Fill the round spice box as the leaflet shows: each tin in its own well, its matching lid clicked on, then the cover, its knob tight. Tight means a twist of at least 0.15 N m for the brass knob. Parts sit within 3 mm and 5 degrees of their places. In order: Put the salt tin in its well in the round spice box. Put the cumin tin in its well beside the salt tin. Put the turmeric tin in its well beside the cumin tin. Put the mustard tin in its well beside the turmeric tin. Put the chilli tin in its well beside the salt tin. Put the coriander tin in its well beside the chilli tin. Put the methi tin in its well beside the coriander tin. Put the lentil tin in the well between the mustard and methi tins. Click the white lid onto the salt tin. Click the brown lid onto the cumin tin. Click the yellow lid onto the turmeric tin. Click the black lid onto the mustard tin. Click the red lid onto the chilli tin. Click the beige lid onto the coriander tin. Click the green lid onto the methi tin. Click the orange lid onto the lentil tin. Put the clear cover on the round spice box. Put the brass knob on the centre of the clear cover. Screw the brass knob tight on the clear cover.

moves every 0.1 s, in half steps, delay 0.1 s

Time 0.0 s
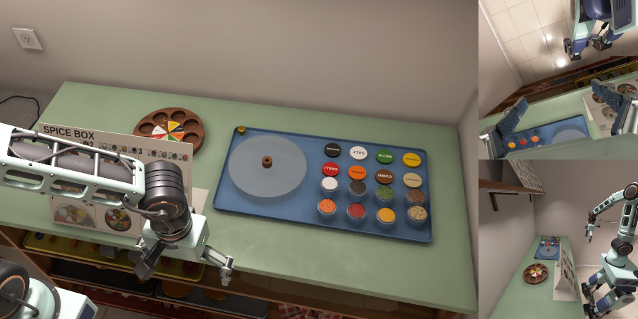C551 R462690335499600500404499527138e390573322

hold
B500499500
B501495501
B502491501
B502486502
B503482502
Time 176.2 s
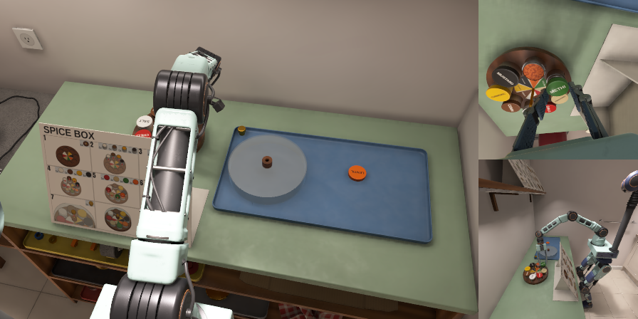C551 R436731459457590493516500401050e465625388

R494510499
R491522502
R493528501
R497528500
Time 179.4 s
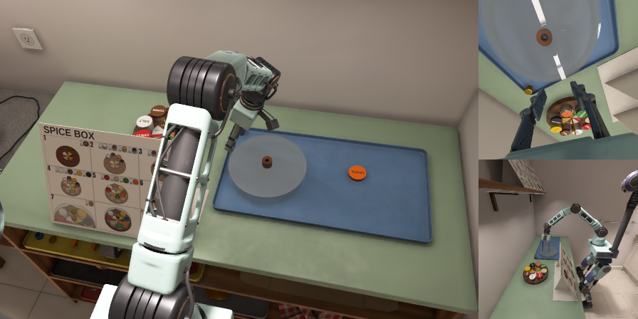C551 R484727451472595515452500412060e478608375

R597504483495536494500e512504498
R595504484495536494500e516506500
R594504483495536494500e517508502
R594504483495534494500e518514503
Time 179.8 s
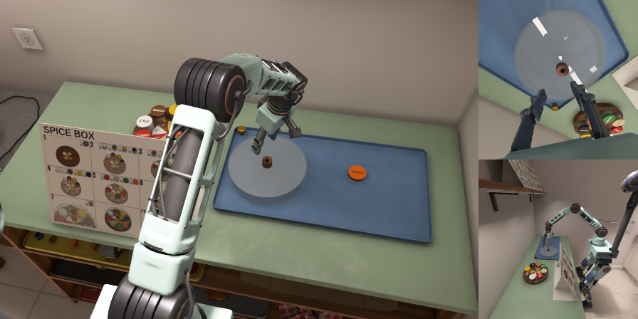C551 R505728447481596518430499429060e481609374

R594506483495534494500e519518505
R596508481493536495500e521522506
R594510483495536497500e525526508
R594510483495536497500e526532510
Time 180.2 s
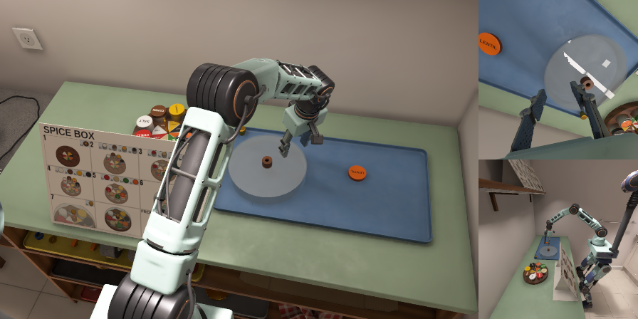C551 R526729443489598518413499450060e486613375

R596512481493536495500
R594512483493534495500
R594516483495536497500
R591520482494536499500
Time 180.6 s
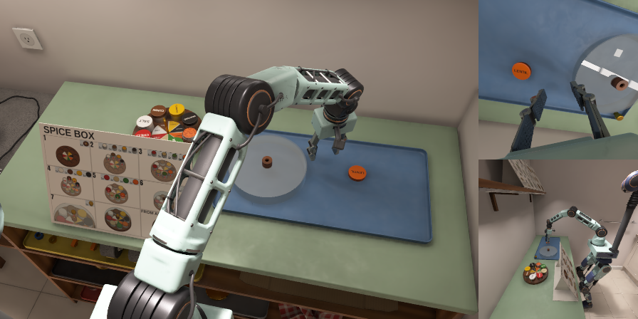C551 R547731439496599515403500475060e493621377

R590528484493536498500
R583534484493532498500
R556538490496524498500
R532536495499518498500
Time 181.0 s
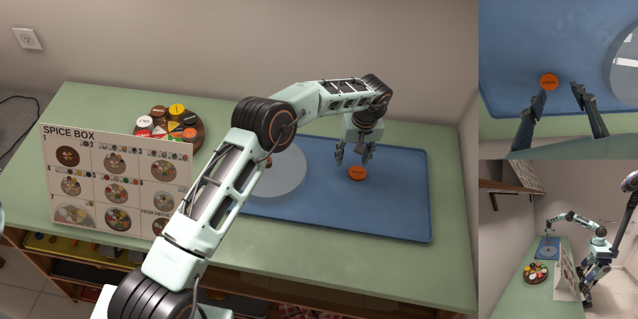C551 R567737436500600509400499502060e503636378

R510522500
hold
hold
R500498500
